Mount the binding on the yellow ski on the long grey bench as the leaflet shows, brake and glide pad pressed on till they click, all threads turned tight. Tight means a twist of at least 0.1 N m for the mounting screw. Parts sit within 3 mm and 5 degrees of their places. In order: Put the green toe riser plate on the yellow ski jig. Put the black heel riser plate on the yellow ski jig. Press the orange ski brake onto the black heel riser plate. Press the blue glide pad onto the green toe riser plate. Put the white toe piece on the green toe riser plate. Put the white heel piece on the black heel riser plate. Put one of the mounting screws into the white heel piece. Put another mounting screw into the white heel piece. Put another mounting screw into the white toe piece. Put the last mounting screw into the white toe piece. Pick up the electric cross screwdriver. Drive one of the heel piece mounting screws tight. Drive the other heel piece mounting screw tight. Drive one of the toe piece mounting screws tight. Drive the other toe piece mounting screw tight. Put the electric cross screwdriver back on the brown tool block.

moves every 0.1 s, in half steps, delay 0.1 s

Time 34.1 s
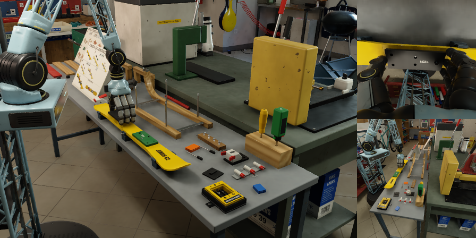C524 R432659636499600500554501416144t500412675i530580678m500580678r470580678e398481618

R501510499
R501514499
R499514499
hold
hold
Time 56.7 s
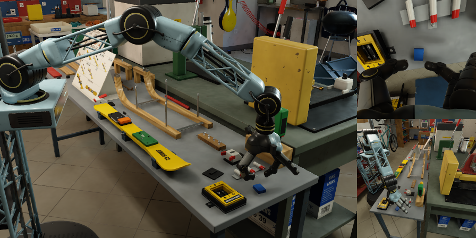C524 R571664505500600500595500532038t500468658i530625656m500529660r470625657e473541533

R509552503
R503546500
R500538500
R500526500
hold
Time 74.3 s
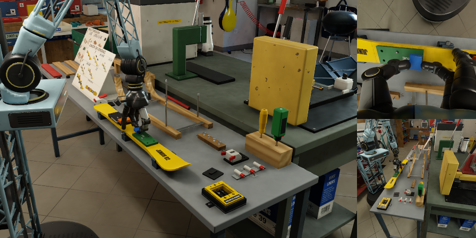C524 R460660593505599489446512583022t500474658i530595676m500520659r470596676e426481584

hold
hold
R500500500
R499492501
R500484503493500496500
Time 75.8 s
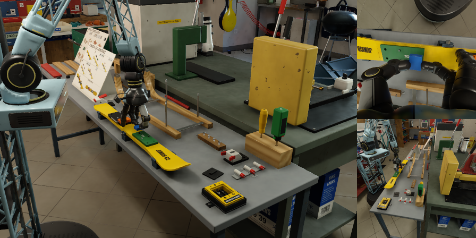C524 R460657593507599487446515583022t500474658i530605671m500520659r470604671e422479585

Ri500511492r500510494
Ri500508494r500508495
Rr500504497
hold
hold
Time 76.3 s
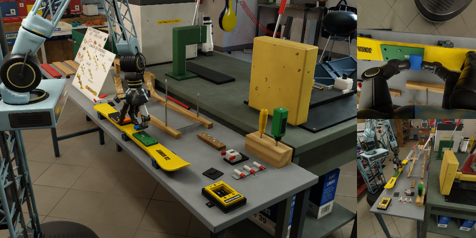C524 R460657593507599487446515583022t500474658i530619661m500520659r470619662e422479585

R499506499504500504500
R499514499507498507500
R501516496509498505500
R501514499507500504500
R500512500
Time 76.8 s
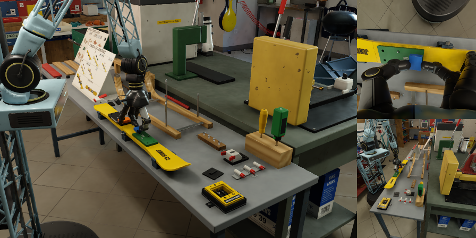C524 R460659593504599490445510583022t500474658i530619661m500520659r470615665e425481581

R500512500
hold
hold
R500500500
hold
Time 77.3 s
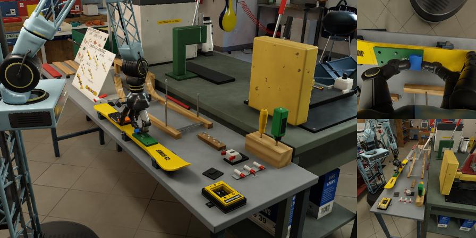C524 R460661593503600492445508583022t500474658i530619661m500520659r470615665e428482580

hold
R500506500
R500514500
R500520500
R500520500r500505496
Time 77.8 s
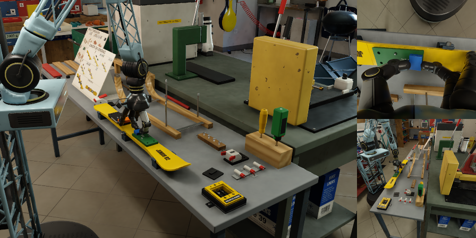C524 R460662593503600492445508583023t500474657i530619661m500520659r470615665e429483581

Rt500512495
R500518500m500486494r500505496
Ri500498502r500505496
Ri500497503r500505496
Ri500496504r500505496
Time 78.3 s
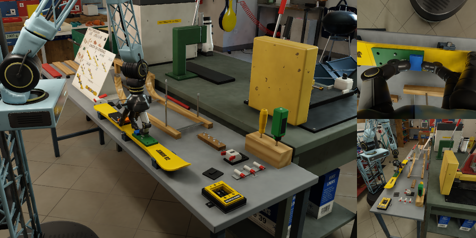C524 R460663593503600492445508583023t500475656i530621660m500521659r470620662e430484581

hold
Ri500502498r500503497
R499510501i500505496r500505496
R499504501
R500496503i500505496
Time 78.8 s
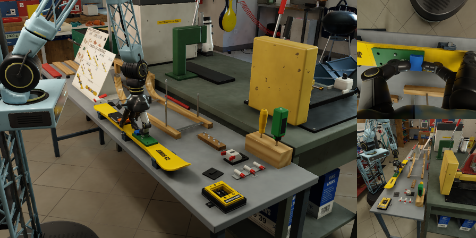C524 R460663593503600492445508583023t500475655i530619662m500522659r470620661e430484582

R500490503500502500500
R500488503m500487495r500504495
R499492501500502500500
R499496501i500504496r500495504
Ri500503497r500496505
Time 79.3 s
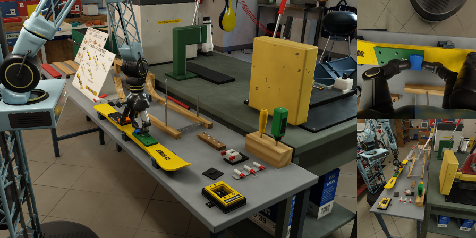C524 R460661593503600491446509584022t500476658i530622660m500521660r470623657e428483581

Ri500505496
R499500501
R499506501r500499500
R500510503r500500499
R500508503
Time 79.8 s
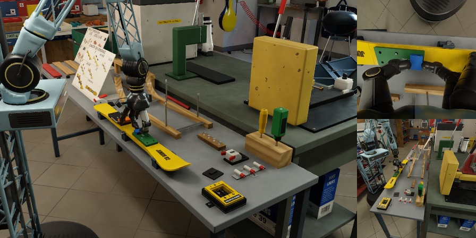C524 R460662593503600492446509584022t500476658i530623658m500522660r470619662e428483581

hold
hold
Rt500505497i500498502m500493497
R499500501t500500501i500499500m500499500
R499500501504502504500t500499500i500500499m500501500e508502474
R500500500512500508500i500501499r500499501e518504446
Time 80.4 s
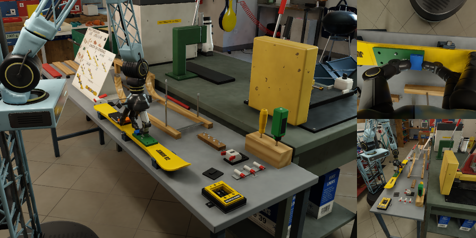C524 R460662593503600492446508584024t500475658i530622659m500522661r470619661e429483581

R501500499512500508500t500500499i500499501m500501500
Rt500499500m500502500
Rt500494500i500501500m500505499r500501500
Rt500492501i500502498m500506499r500503498
Rt500492501i500502498r500504497
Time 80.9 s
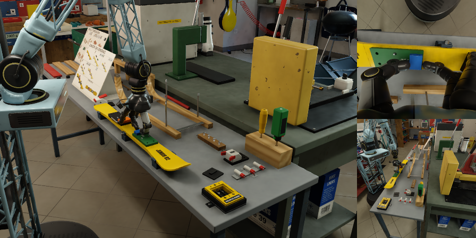C524 R460662594499600497446502584031t500472657i530623658m500526660r470620661e431484573

Rt500497500m500502500r500503497
R500492500t500501500i500505496r500503497
R501472499i500505496
R500454497t500501500
R499450499i500503497
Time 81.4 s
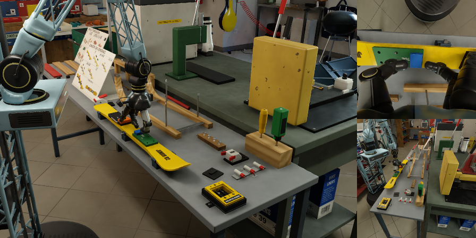C524 R460659593499600497446502584037t500469658i530623659m500529660r470624657e430482572

R500462500
R501480501
hold
hold
hold
Rt500495506i500497503m500505505r500497503
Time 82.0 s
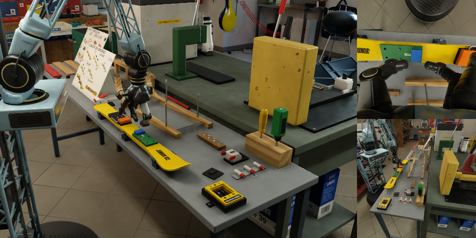C524 R460652593499600497446502584037t500469658i530625657m500529660r470624657e423478567

Rt500481515i500487510m500521515r500488510
Rt500460520i500476517m500543519r500476517
Rt500451514i500475516m500547513r500473517
Rt500458504i500478512m500538503r500477512
Rm500519498r500487506
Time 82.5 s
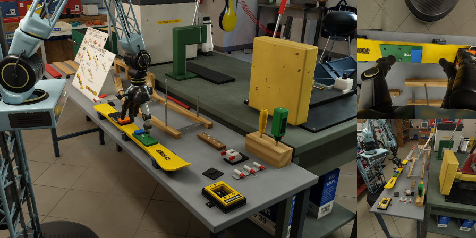C524 R460652593499600497446502584129t500425679i530601674m500577680r470599674e423478567

Rt500488497m500508498
hold
R501498499t500499499i500498500m500500499r500498500
R518488492t500504500i500495500m500496500r500495500
R540478486t500508500i500492500m500493500r500492500
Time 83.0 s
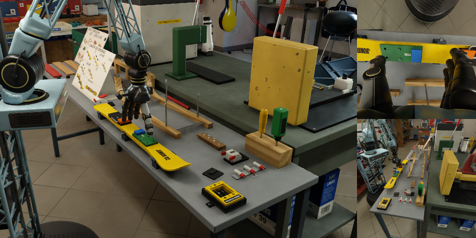C524 R460652593499600497446502584152t500408676i530590678m500589678r470589678e423478567

R568482473t500509500i500490500m500491500r500491500
R591494467501500499500t500510500i500490500m500490500r500490500
R605506461t500509499i500490499m500490499r500490499
R607506461501502499500t500507499i500490499m500489499r500490499
R606506459t500506500i500490500m500490500r500490500
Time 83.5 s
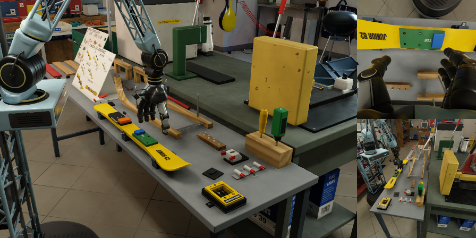C524 R480650586499600498446501584128t500422676i530574678m500573678r470573678e428481559

R607506461t500506499i500490500m500490500r500490500
R605508461t500507499i500489500m500489500r500489500
R606508462t500508499i500489500m500488500r500489500
R606506459t500509500i500489500m500489500r500489500
R607506461501500499500t500509500i500488500m500489500r500489500
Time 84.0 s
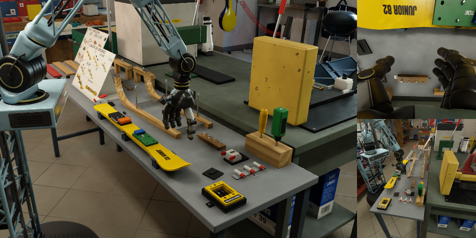C524 R507651576499600498447501585101t500432676i530557678m500557678r470557678e441491550

R606506459t500510500i500488500m500489500r500488500
R605508461501502496500t500510500i500495500m500495500r500495500
R605506461t500511500i500495500m500495500r500495500
R605506461t500510500i500496500m500496500r500496500
R605506461t500510500
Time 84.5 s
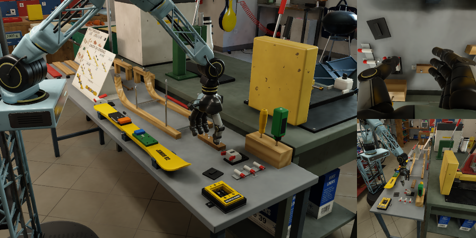C524 R534653566499600500447500585076t500446676i530545678m500545678r470546678e452503543

R603508462501500499500t500504500
R591506467t500501500
R573506472t500502500
R545504484t500504500i500498500m500498500r500498500
Rt500512498i500494499m500494499r500494499
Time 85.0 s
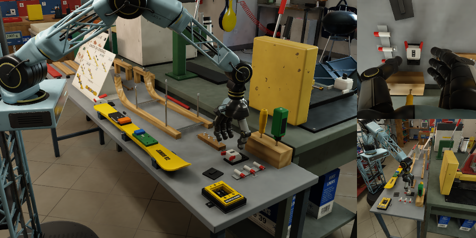C524 R556654557499600501447499585067t500452676i530543678m500543678r470543678e463519538

Rt500502500i500501500m500501500r500501500
Ri500502500m500502500r500502500
Rt500497501
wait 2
R500498500
R500498500
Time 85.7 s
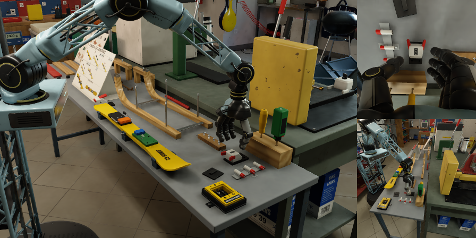C524 R557654557500600500447500585064t500455676i530542678m500542678r470542678e464520538

hold
hold
R500522500
R499544499
R499560499500498500500
R500556500
